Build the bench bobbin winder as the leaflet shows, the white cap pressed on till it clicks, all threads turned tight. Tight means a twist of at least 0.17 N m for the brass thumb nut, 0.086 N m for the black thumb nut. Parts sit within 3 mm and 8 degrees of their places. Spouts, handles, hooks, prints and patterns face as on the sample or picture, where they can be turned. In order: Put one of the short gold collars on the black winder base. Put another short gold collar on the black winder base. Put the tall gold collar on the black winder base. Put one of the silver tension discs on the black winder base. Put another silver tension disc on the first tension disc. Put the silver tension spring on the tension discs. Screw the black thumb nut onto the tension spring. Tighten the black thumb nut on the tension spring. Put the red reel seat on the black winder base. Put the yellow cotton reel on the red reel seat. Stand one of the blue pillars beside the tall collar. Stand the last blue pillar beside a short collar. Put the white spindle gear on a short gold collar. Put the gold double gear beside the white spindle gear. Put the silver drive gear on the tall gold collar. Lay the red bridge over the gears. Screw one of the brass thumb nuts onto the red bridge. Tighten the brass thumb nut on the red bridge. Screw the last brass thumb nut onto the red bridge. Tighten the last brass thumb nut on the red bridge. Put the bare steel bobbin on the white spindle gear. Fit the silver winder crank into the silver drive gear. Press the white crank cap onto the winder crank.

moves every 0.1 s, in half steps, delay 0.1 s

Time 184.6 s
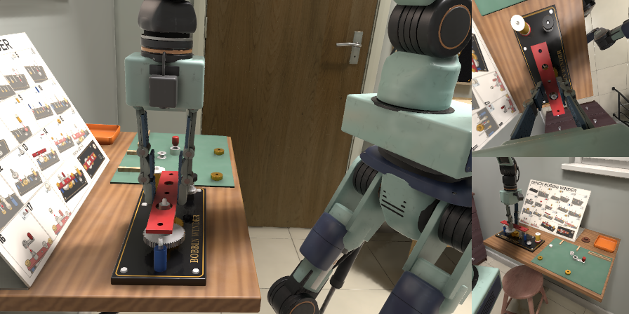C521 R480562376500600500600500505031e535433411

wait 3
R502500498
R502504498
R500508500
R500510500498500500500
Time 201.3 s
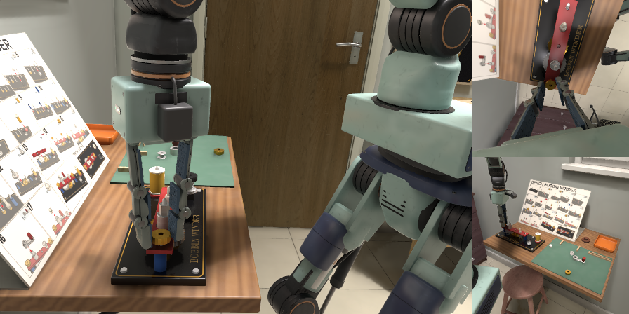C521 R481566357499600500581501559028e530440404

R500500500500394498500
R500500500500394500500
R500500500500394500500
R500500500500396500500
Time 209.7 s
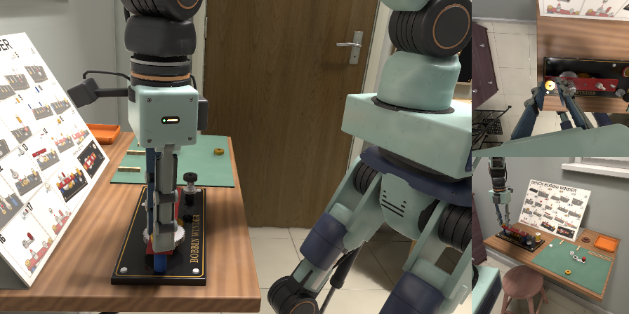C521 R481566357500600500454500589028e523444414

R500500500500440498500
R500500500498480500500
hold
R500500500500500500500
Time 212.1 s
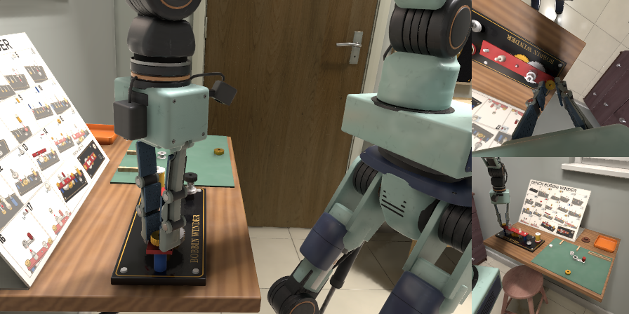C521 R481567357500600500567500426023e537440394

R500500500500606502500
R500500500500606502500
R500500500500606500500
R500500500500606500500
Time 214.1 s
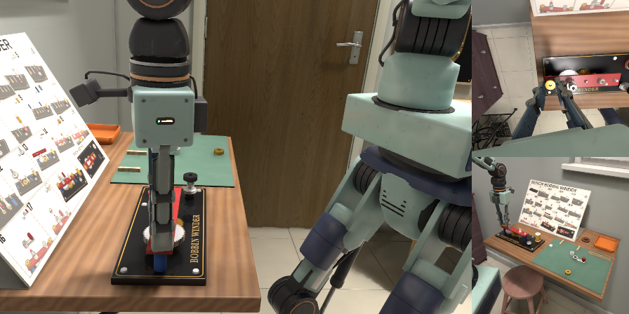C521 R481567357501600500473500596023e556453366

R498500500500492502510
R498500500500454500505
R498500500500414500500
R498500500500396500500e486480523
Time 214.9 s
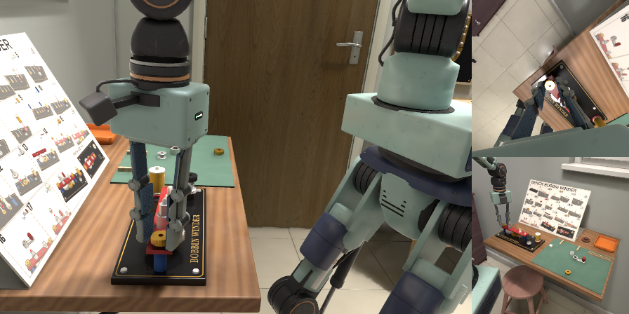C521 R481567357500600500404500526028e552447372

R500500498500392498500
R500498500500394498500
R500500500500394500500
R502500500500394500500
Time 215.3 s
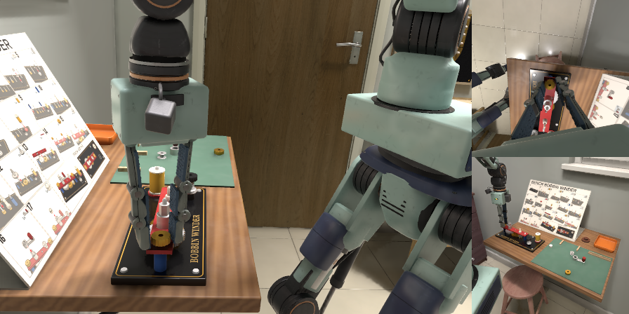C521 R481567357500600500414500448028e548444379

R500500500500394500500
R500500500500394498500
R500500500500396498500e483494526
R500498500498394500500
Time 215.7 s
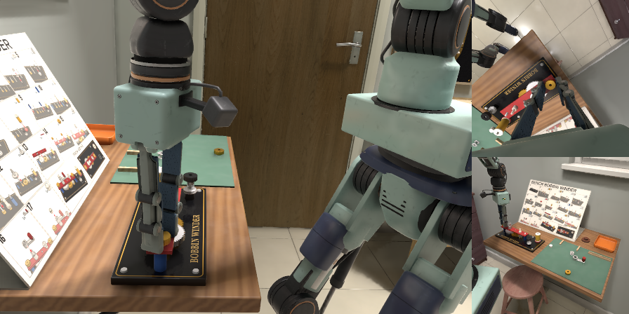C521 R481567357500600500478500402028e543441385

R502500500500394500500
R500500500500392498500
R500500500500394498500
R500500502500392500500
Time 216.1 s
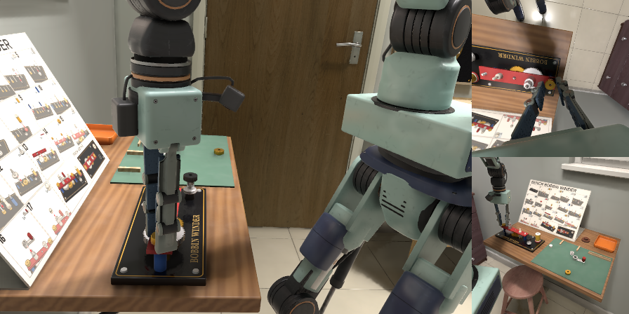C521 R481567357500600500555500417028e539440391

R502500500500394500500
R500500500500392500500
R498500500500394498500
R500500500500396498500
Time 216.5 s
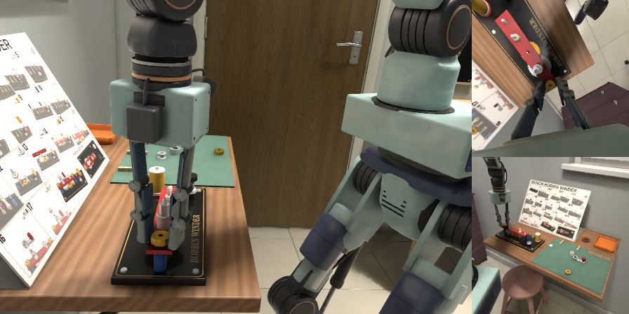C521 R481567357499600500598501483028e535440398

R500500500500394500500
R502500502500394500500
R500500500500396498500
R500502500500394498500
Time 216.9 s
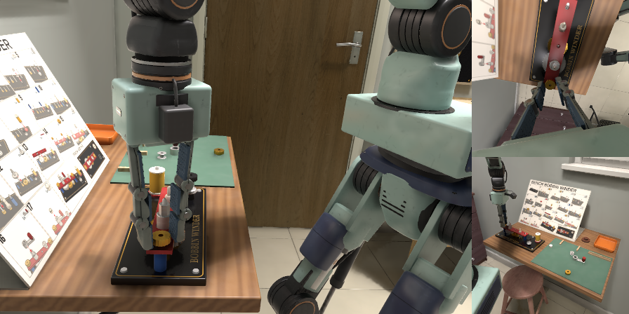C521 R481566357500600500581500559028e530441404

R500502500498394500500e484506524
R500500500498394500500
R500498500500392500500
R498500500500394500500
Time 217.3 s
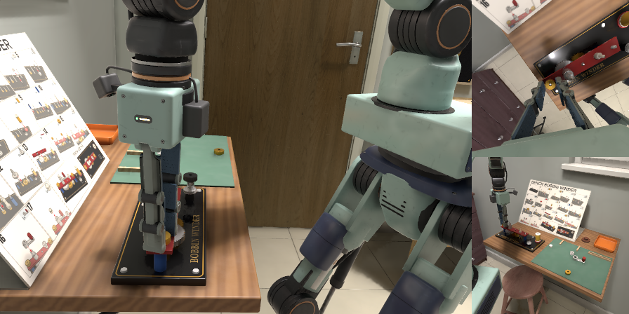C521 R481566357500600500513500599028e526442410

R500500500500396500500
R500500500500396500500
R500500500500400498500
R498500500500438498500
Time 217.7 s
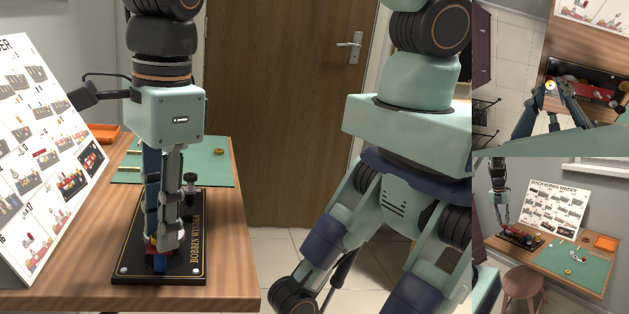C521 R481566357499600500439500579028e521445416

R500500500500478500500
hold
hold
R498500500500546500491
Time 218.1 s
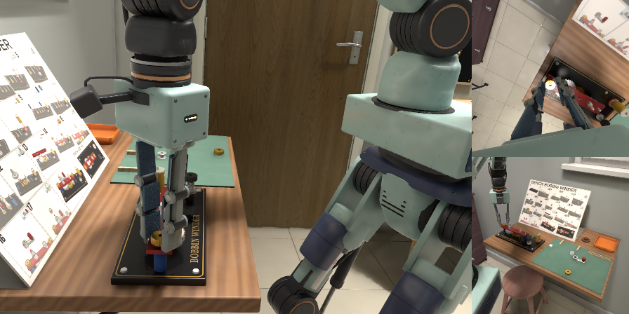C521 R481566357500600500425500566028e520447418

R500500500500590500500
R500500500500606500500
R500500502500606500500
R500500502500606502500
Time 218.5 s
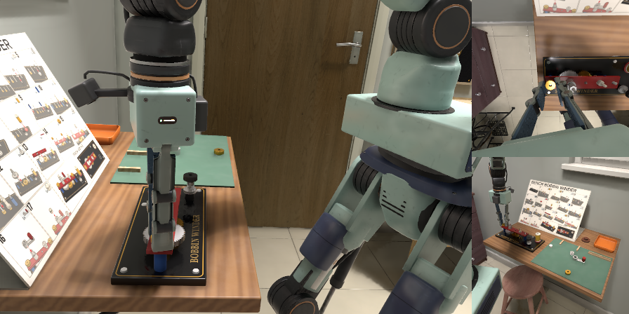C521 R481566357500600499479501598024e522444414

R500500502502608502500
R500500502502606500500
R500500502500606500500
R500500500500604500500
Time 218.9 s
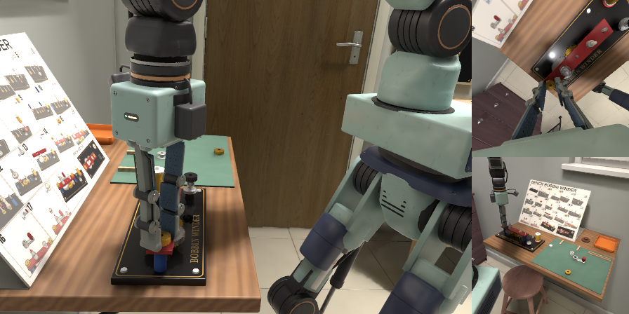C521 R481567357500600499556501583024e527442408

R500500500502608500500
R500500500502608500500
R500500500502606500500
R500500500500606500500
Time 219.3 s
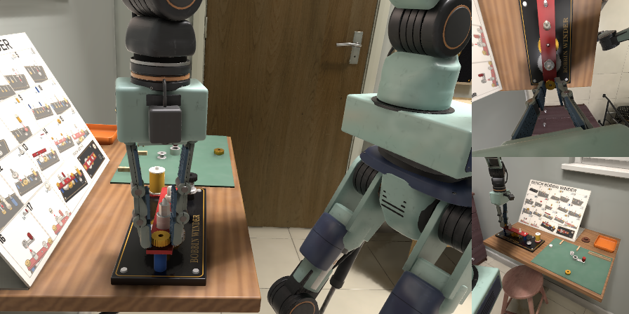C521 R481567357500600500598500517024e531440402

R500500500500608502500
R500500500502606502500
R500500500502606500500
R500500500500606500500
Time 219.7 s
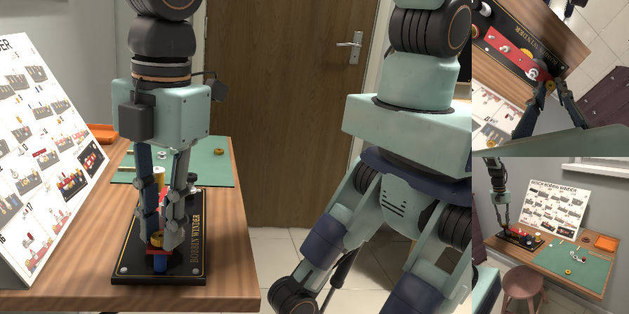C521 R481567357500600500580500440024e536440396

R500500500500600502500
R498500500500576502500
R498500500500550500500
R498500500500538500500e511504482
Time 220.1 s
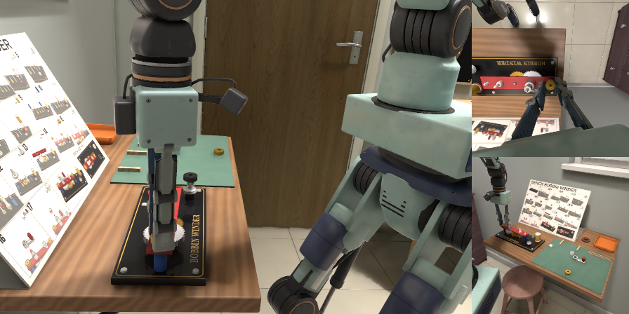C521 R481567357500600500528500404024e540440391

R498500500500536500500
R498500500500536502500
R498500500500540502500
R498500500500564500500
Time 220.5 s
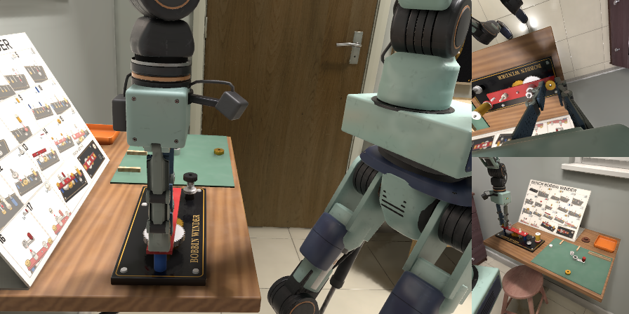C521 R481567357500600499500499400024e542441387

R498500500502590500500
R498500500502602500500
R498500500500608502500
R498500500500606502500
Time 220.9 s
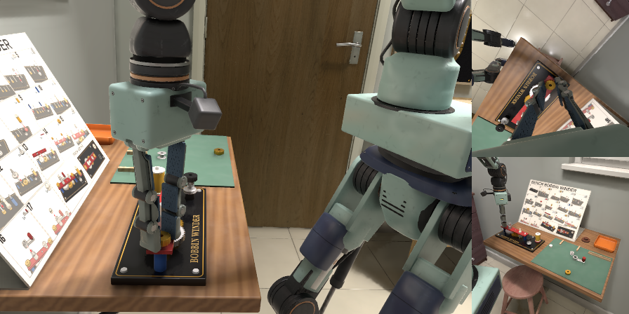C521 R481567357500600500437500422024e545442383

R498500500502606502500
R498500502502606502500
R498500502500606502500
R498500502500606500500
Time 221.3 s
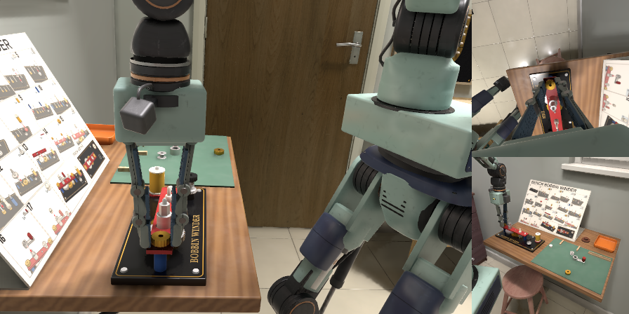C521 R481567357500600500400500492024e549445376

R498500502500604500500
R498500502502606502500
R498500502502602502500
R498502500502578500500
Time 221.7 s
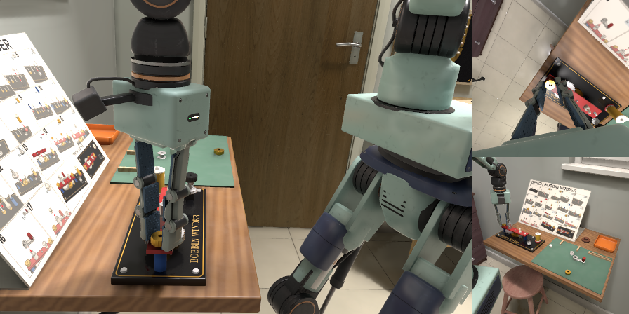C521 R481567357500600500425500566024e553448371

R498502500500548500500
R500502502500536502500
R501502504500536502500
R500502502502536500500
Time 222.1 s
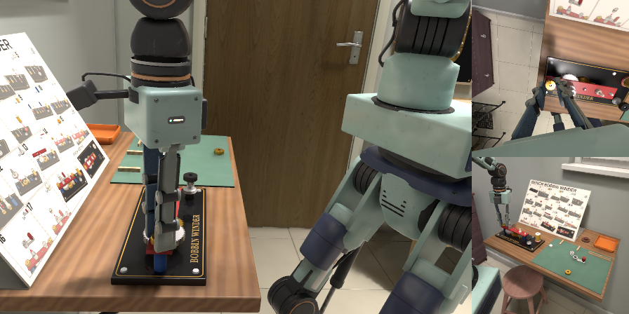C521 R481567357499600499455500589024e556451367

R500502502502534498500
R500502502500520500500
R500502502500506500500
hold
